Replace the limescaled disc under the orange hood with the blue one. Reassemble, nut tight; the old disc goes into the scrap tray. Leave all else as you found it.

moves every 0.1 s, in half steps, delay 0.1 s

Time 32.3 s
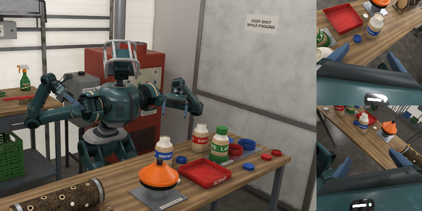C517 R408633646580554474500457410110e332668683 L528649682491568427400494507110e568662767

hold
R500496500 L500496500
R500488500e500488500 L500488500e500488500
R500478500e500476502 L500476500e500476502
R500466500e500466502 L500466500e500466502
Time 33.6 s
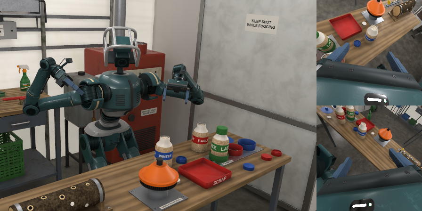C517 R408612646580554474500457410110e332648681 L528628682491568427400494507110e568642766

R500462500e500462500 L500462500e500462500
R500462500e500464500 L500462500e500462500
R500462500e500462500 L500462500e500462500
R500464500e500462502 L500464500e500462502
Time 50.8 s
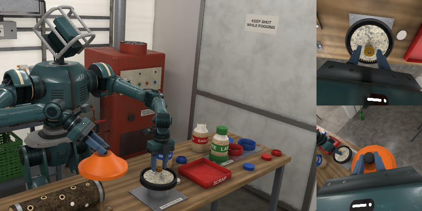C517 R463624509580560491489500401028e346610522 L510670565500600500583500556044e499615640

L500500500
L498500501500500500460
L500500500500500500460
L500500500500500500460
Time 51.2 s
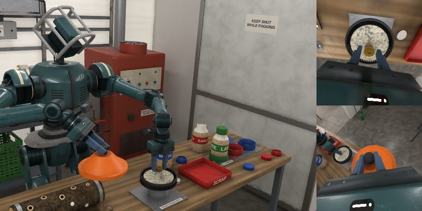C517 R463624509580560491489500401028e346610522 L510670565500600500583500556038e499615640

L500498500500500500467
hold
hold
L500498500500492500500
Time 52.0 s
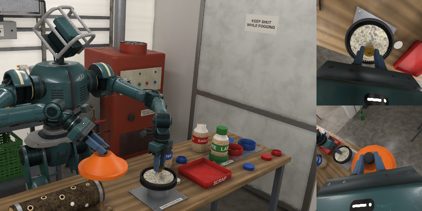C517 R463624509580560491489500401028e346610522 L511671565500600500560500580029e499616640

L500498500501384502500
L501498502501386502500
L501498502501388502500
L501498502502388501500
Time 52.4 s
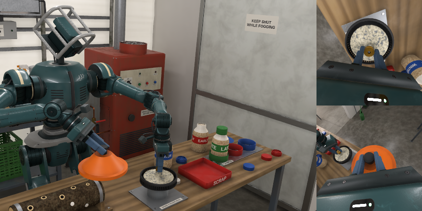C517 R463624509580560491489500401028e346610522 L510670565500600500480500598029e499617640

L501498502503386503500
L501498502501384504500
L501498502501386502500
L501498502502386501500
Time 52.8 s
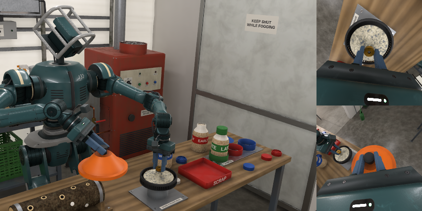C517 R463624509580560491489500401028e346610522 L511670565500600499409501542029e499618640

L501498504503388503500e495512497
L501498504501388504500
L501498502501386504500
L499498502501384504500
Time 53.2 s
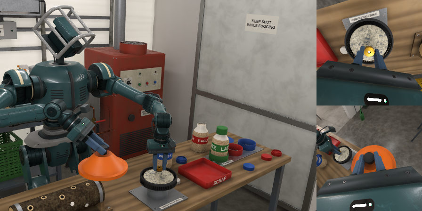C517 R463624508580560491489500401028e346610522 L511670565501600500408500461029e498620639

L499498502501386504500
L499498502501388502500
L499498502501386502500
L501498502501386502500
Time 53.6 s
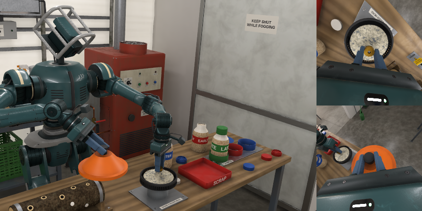C517 R463624509580560491489500401028e346610522 L511670565501600500457500410029e497622639

L501496502501386502500e493516498
L501496502501386502500
L501496502501386502500
L501496502501386504500
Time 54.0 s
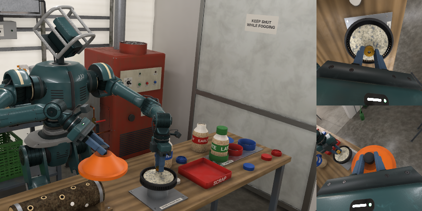C517 R463624509580560491489500401028e346610522 L511670565501600500548500412029e496625639

L501496502501386504500
L501496502501394502500
L501496502501434502500
L501496502501474502500
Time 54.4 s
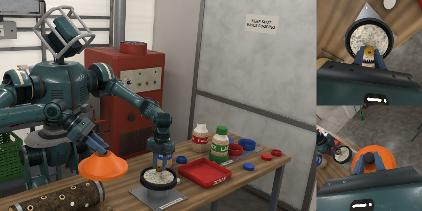C517 R463624509580560491489500401028e346610522 L510670565500600500596499471029e495627638

hold
hold
L502498499500502500510
hold
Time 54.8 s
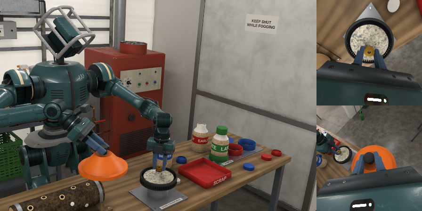C517 R463624509580560491489500401028e346610522 L510670565500600500597500476029e495628638

L500498500
hold
L498500501501508502500
L498500501500546500500
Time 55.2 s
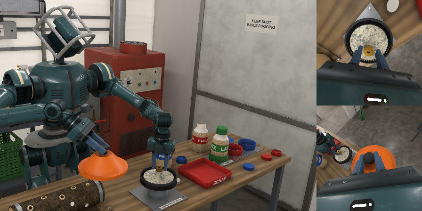C517 R463624509580560491489500401028e346610522 L511670565500600500597500475039e495627638

L500500500499588498500
L500500500499610498500
L500500500499614498500
L500500500499612498500
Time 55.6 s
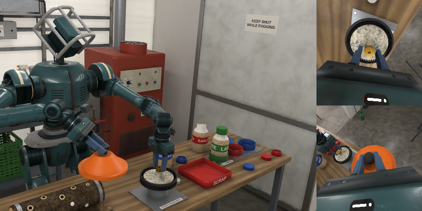C517 R463624509580560491489500401028e346610522 L511670565500600500563500423039e496625638

L498500501499614498500
L498500501499614498500
L500500500498614499500
L500500500498614499500
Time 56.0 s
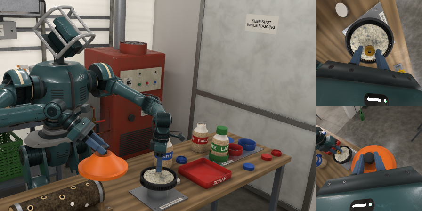C517 R463624509580560491489500401028e346610522 L510670565500600500485500401039e497623639

L500500500499612498500
L500500500499612498500
L500500500499614498500
L500500500499614498500
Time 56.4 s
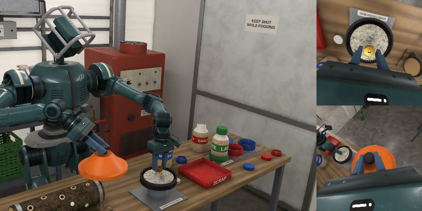C517 R463624509580560491489500401028e346610522 L511670565500600500417500445039e498620639

L500500500499614498500
L498500501500612500500
L498500501500614500500
L500500500498614499500e501502502
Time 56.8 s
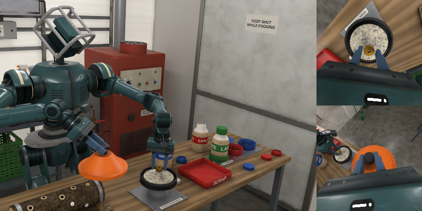C517 R463624509580560491489500401028e346610522 L511670565500600500401500515039e498618639

L500500500498612499500
L500500500499614498500
L500500500499614498500
L500500500499612498500
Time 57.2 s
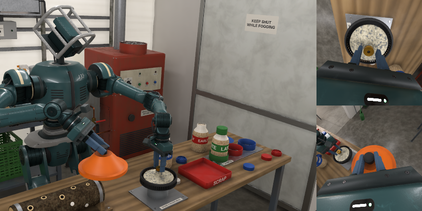C517 R463624509580560491489500401028e346610522 L510670565500600500454500589039e499618640

L500500500499612498500
L500500500498614501500
L501500502500614500500
L501500502499614498500
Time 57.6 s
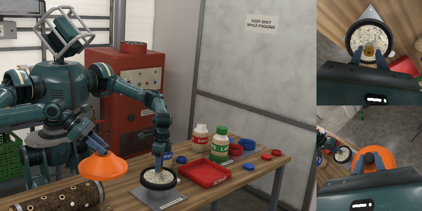C517 R463624509580560491489500401028e346610522 L511670565500600500535500594039e499616640

L498500501499606498500
L500500500499568498500
hold
L500500500500504500500
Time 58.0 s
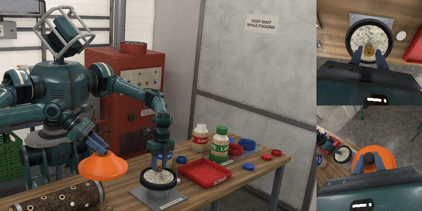C517 R463624509580560491489500401028e346610522 L510670565500600500583500556039e499615640

L500500500500500500462
hold
hold
hold
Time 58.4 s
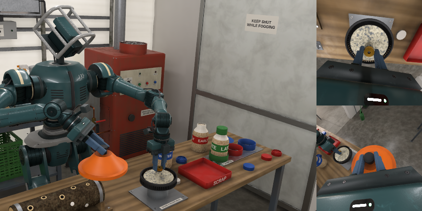C517 R463624509580560491489500401028e346610522 L511670565500600500583500556030e499615640

L500500500501492502500
L500500500501454502500
L500500500501410502500
L500500500501390502500
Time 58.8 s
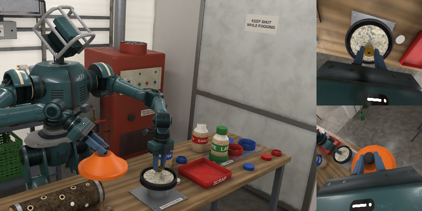C517 R463624509580560491489500401028e346610522 L510670565500600500568500574029e499615640

L500500500501388502500
L501500502501386502500
L501498502501386502500
L501498502501386502500
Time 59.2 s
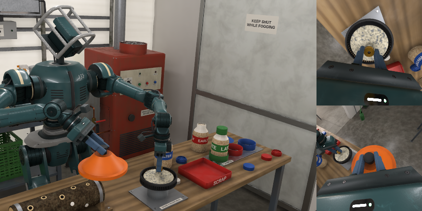C517 R463624509580560491489500401028e346610522 L510670565500600500491500600029e499616640

L501498504502386501500
L501498504502386501500e496514499
L501498504503386503500
L499498504503386503500
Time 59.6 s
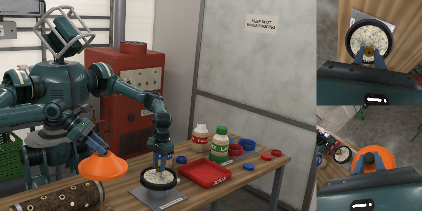C517 R463624508580560491489500401028e346610522 L510670565501600499420501561029e499618640

L500498506503386503500
L500498506503386503500
L500498506503386503500
L497498505501386504500
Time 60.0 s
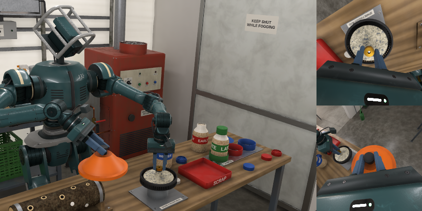C517 R463624508580560491489500401028e346610522 L511670565501600499402501481029e498619639

L497498505501386504500
L497498505501386504500
L497498505501386504500
L497498505501388504500
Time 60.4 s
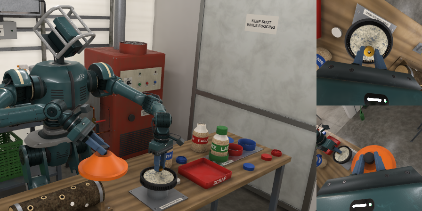C517 R463624508580560491489500401028e346610522 L511670565501600499440500420029e497621639

L497498505501386504500
L497498503501386504500
L497498503501386504500e493518496
L497498503501386504500
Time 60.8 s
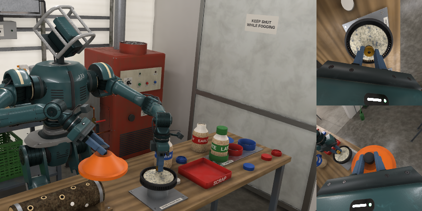C517 R463624509580560491489500401028e346610522 L511670565501600500529499404029e497623639

L497498503501386504500
L499498502501388504500
L498498501501394504500
L498498501503434503500
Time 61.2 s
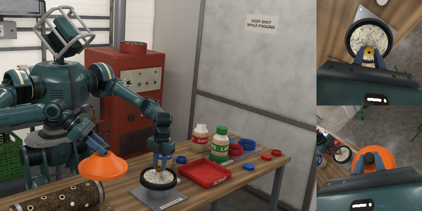C517 R463624509580560491489500401028e346610522 L511670565501600499586499449029e495626639

L500498500501474502500
hold
hold
L500498500
hold
hold
L500496500
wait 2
L500496500501500502510
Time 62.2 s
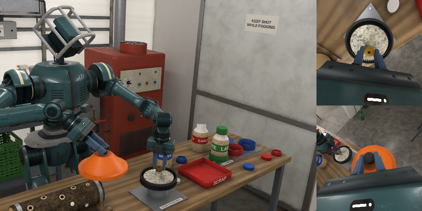C517 R463624509580560491489500401028e346610522 L510670565500600500597500476029e495627638

hold
hold
L498502501500502500500
L498502501500526500500
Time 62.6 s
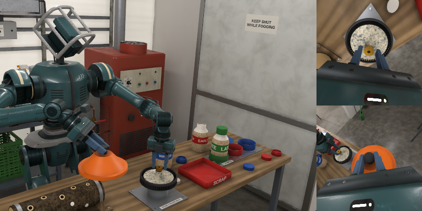C517 R463624509580560491489500401028e346610522 L511669565500600500597500476039e495627638

L498502501499570498500
L500500500499602498500
L500500500499610498500
L500500500499612498500
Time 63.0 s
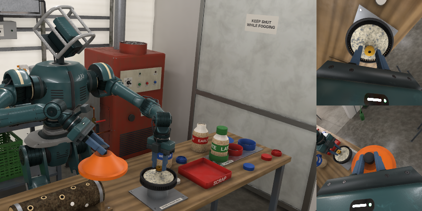C517 R463624509580560491489500401028e346610522 L510669565500600500578500437039e496625638

L500500500499614498500
L500500500499614498500
L500500500498614501500
L500500500498614501500
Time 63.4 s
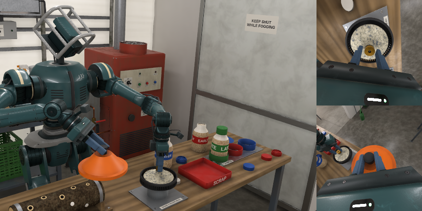C517 R463624509580560491489500401028e346610522 L510669565500600500516500401039e497623639

L500500500499612498500
L500500500499614496500
L500500500499612498500
L500500500499612498500
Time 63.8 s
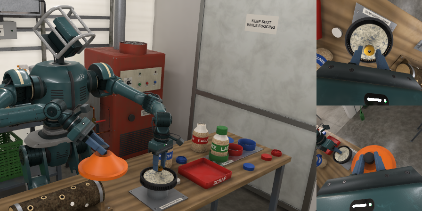C517 R463624509580560491489500401028e346610522 L510669565500600500430500429039e498620639

L498500501498614499500
L498500501498614501500
L500500500499614498500
L500500500499614498500
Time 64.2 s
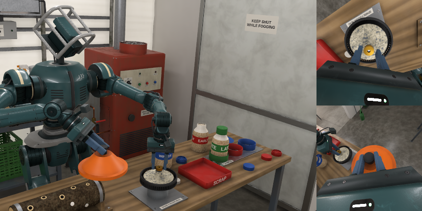C517 R463624509580560491489500401028e346610522 L510670565500600500400500494039e499618640

L500500500499614498500
L500500500499612498500e500500500
L500500500498612501500
L500500500500614500500
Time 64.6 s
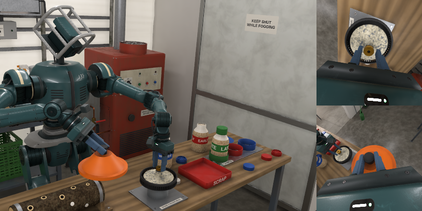C517 R463624509580560491489500401028e346610522 L510670565500600500429500570039e499617640

L500498500499614498500
L498500501498612499500
L500500500498612499500
L500500500499614498500
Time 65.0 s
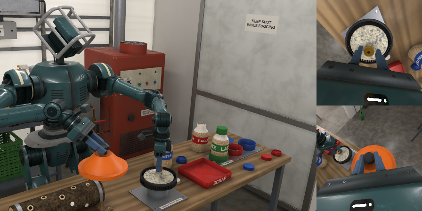C517 R463624509580560491489500401028e346610522 L510670565500600500515500599039e499616640

L500500500499614498500
L500500500499590498500
L500500500500544500500
L500500500
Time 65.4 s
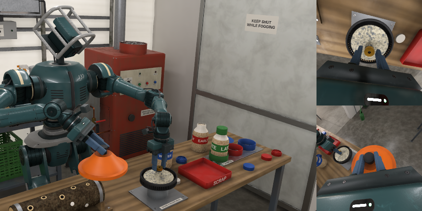C517 R463624509580560491489500401028e346610522 L510670565500600500580500560039e499614640

hold
L500500500500500500461
hold
hold
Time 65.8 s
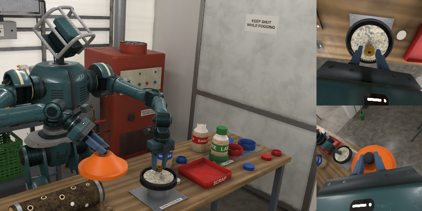C517 R463624509580560491489500401028e346610522 L510670565500600500583500556039e499614640

hold
hold
hold
L498500501500474500500
L498500501500430500500
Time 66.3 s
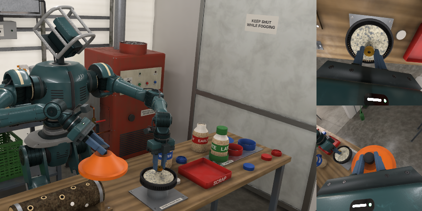C517 R463624509580560491489500401028e346610522 L511670565500600500583500556029e499614640

L498500501501398502500
L500500500501388502500
L500500500501386502500
L500500500501386502500
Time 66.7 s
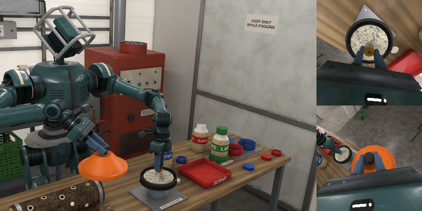C517 R463624509580560491489500401028e346610522 L510670565500600500533500595029e499615640

L501500502501386502500
L501500502501386504500
L501500502501386504500e496514499
L501500502502386501500
